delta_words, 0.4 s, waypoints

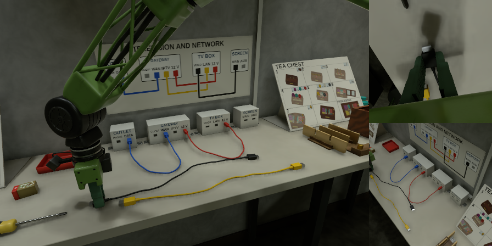R -237 360 411, -1 100 0, -32 0 95, 20. Base. Camera 361, -2 35 94, 100 6 0

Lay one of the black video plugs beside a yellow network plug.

R right 0 open 12 B500500500
